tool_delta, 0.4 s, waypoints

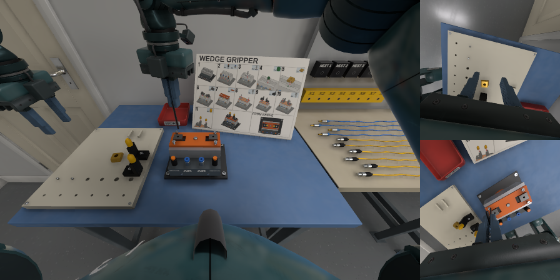R -96 181 344, 0 100 0, 95 0 -30, 4. L -420 228 311, 0 100 1, 0 -1 100, 46. Base. Head 0 43. Camera 1244, 0 68 73, 100 0 0

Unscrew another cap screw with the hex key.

R498494515501497482496 L500500500500500500500 B500500500
